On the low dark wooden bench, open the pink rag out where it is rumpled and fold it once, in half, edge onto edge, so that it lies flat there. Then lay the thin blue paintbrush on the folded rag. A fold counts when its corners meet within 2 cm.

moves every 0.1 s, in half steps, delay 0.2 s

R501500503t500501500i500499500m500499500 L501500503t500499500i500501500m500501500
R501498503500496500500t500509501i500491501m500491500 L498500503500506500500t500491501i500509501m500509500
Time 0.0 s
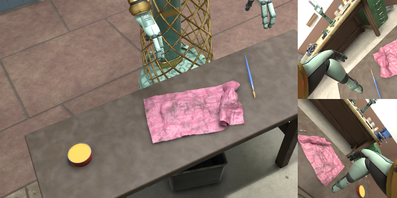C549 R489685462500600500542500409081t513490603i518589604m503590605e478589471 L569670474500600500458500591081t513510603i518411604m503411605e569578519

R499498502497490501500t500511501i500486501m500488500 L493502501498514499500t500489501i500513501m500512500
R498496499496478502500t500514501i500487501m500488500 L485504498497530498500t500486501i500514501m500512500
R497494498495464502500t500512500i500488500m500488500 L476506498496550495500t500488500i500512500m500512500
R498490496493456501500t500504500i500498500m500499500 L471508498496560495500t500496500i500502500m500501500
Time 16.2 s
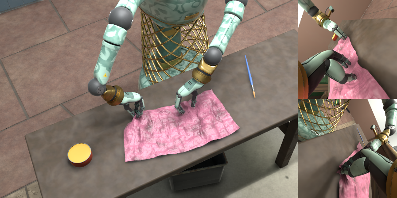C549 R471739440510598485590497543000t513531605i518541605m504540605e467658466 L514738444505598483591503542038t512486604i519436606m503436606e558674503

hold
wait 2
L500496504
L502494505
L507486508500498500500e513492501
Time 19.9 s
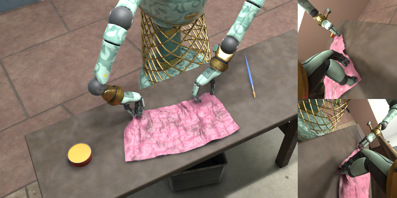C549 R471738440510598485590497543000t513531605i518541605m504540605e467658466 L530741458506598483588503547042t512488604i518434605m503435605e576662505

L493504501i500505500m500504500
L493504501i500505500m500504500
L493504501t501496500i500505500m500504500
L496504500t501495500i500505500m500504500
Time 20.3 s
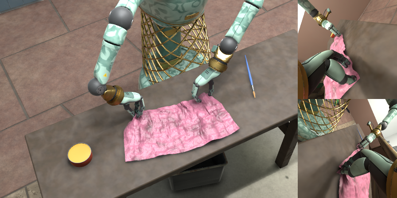C549 R471738440510598485590497543000t513531605i518541605m504540605e467658466 L529740457506598483588503547033t511485604i518439605m503440605e575662505

L496504500i500504500m500504500
L496504500t501495500i500505500m500504500
L495504502t501495500i500505500m500504500
L495504502t501495500i500504500m500505500
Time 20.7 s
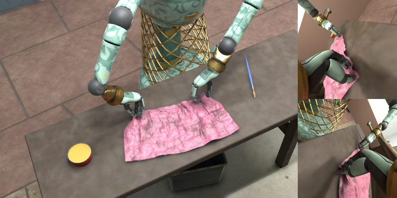C549 R471738440510598485590497543000t513531605i518541605m504540605e467658466 L528740456506598483588503547025t511482604i517444605m503445605e574663505

L495504502t501495500i500505500m500505500
L495504502t501495500i500505500m500505500
L494502499t501495500i500505500m500505500
L494502499t501494500i500505500m500505500
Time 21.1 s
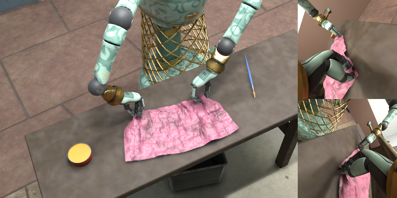C549 R471738440510598485590497543000t513531605i518541605m504540605e467658466 L527740456506598483588503547016t512478604i517449605m503450605e573663505

L495502502t501494500i500505500m500505500
Lt501493500i500505500m500506500
Lt501497499i501505499m500507499
Li500506498m500508498
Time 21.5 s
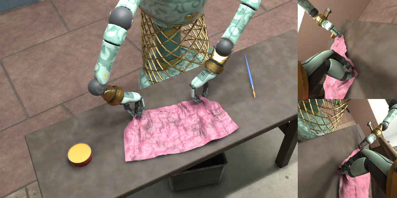C549 R471738440510598485590497543000t513531605i518541605m504540605e467658466 L526740455506598483588503547008t512475605i517455605m503454606e572663504

Lt502488497i500507498m501505497
Lt503474491i498514494m501508495
Lt506463482i497521488m501511492
Lt506463481i497523487m501513492
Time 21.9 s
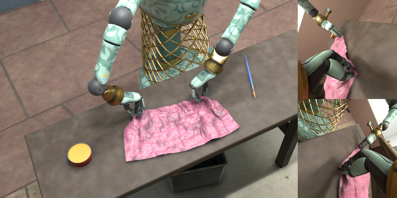C549 R471738440511598485590497543000t513531605i518541605m504540605e467658466 L526740455506598483588503547004t511475605i518458605m503458606e572663504

hold
hold
R499492506 L501494510i497522487
R497482510 L503482520m501515492
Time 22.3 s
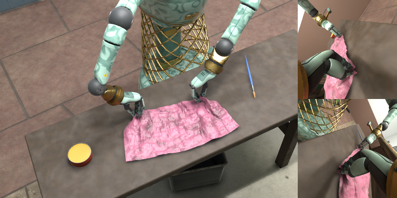C549 R471738440510598485590497543000t513531605i518541605m504540605e467658466 L526740455506598483588503547000t511468604i518460605m504457606e572663504

R496466516e493470508 L504464534500502500500t507467481
R493454524 L506450550m501515491
R490448526 L507446557500502500500i497522487
R491448525 L507446557502502501500
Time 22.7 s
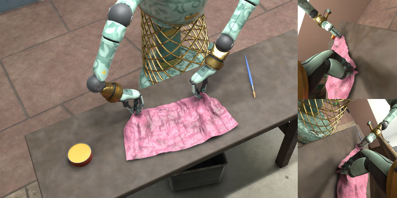C549 R470735441511598485590497543000t513531605i518541605m504540605e466654467 L526737459505598483589503546000t510468604i518460605m503457606e572657505

R491448525 L508446555502502501500
R491448525 L509444553
R491448525 L506444554500504500500
R489448528502498501500 L503446552
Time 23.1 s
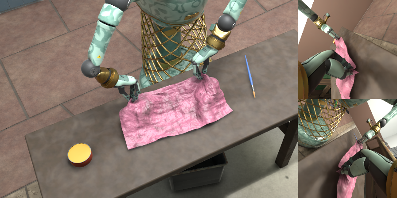C549 R468723446511598485590497542000t513531605i518541605m504540605e467643471 L528724471505598483589503545000t510468604i518460605m503457606e573641512

R487450532 L497448549502502501500
R486450533 L494448547t507467481
R482448536 L489448544
R481450538 L485450542
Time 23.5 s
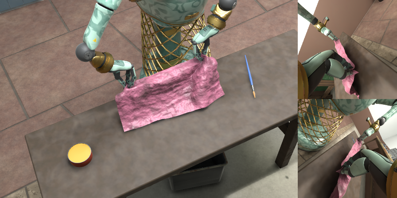C549 R465712452510598486590497543000t513531605i518542605m504540605e468634476 L528712481504598483590504543000t510467604i518460605m503457606e574628521

R482454536 L485456538
R485460531 L488462533
R490472522 L492474523
R494484515 L495484513
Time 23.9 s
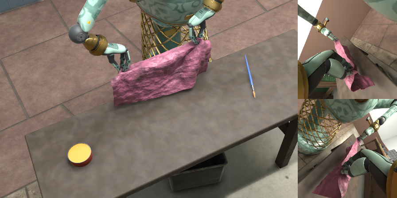C549 R462701460511598486590497543000t513531605i518542605m504540605e469627482 L525701490504598483590504543000t510467604i518460605m503457607e574620532

hold
R497498501 L501498503
hold
hold
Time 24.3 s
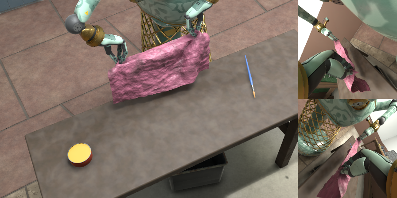C549 R460697463510598486590497543000t513531605i518542605m504540605e469624485 L524697493504598483590504543000t510467604i518460605m503457606e574618536

hold
hold
hold
R501502498 L503502499
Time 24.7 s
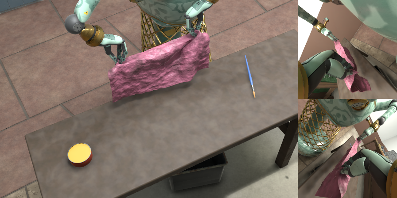C549 R460697463510598486590497543000t513531605i518542605m504540605e469624485 L524697493504598483590504543000t510467604i518460605m503457606e574618536

R502506492 L506506494
R507512483 L511512485
R514522467 L518524469
R519532454499502502500 L524532454499500497500
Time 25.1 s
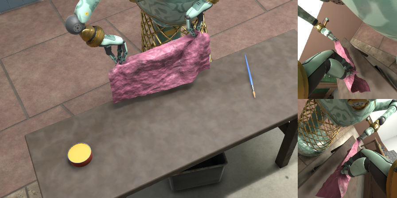C549 R460697462510598486590497543000t513531605i518542605m504540605e469625485 L524697493504598483590504543000t510467604i518460605m503457607e574619535

R522538448497502501500 L527538449
R521542450496500500500 L528542451
R520544452494500499500 L527546453
R519546454494502499500 L526548455
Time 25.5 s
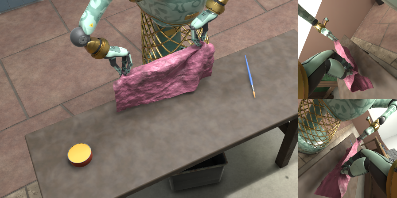C549 R464703454510598486590497543000t513531605i518542605m504540605e470630479 L528703484505598483590503543000t510467604i518460605m503457607e577624527

R520546456494502499500 L525548457
R520548456495500497500 L525550457
R520550456495500497500 L526552458
R519550458492502498500 L525552459
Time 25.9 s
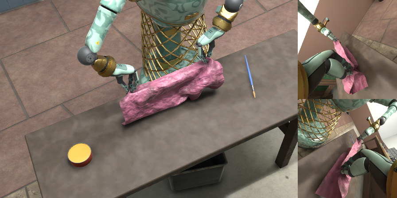C549 R469713443511598483590497543000t513531605i518542605m504540605e470638473 L533713474504598483590503543000t510467604i518460605m503457607e582635519

R519550458492502498500 L524552458
R518550460494500499500 L523552460
R516548463494500499500 L522548464
R512540470495502497500 L519542471
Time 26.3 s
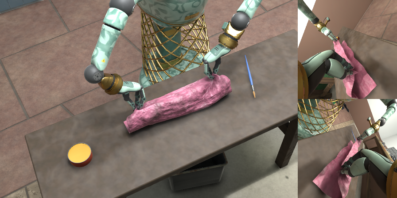C549 R473724434513597479590497543000t513531605i518542605m504540605e469649468 L537723464504598483590503543000t510467604i518460605m503457607e586648513

R509528480 L515532481
R504518489 L510522490
R503508495 L506512497
hold
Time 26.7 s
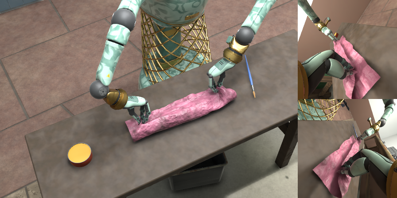C549 R476732427515596477590496543000t513531605i518542605m504540605e469660465 L541732458504598483590503543000t510467604i518460605m503457607e587659510

R499500502
hold
R498500503 L504504505500502500500
R495496509506502501500 L504500505499504502500
R492494514513504501500 L502498508497504505500
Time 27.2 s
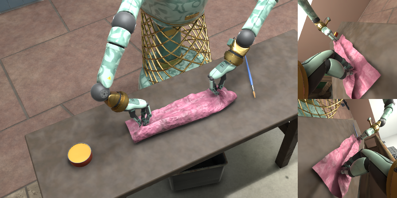C549 R477733426515596477590496543000t513531605i518542605m504540605e469662465 L541733457505598483590503543000t510467604i518460605m503457607e587661510

R489502524513504501500 L500506516499504506500
R487512532511504501500 L496516523500504504500
R487518532 L495522525
R486520529 L493524524
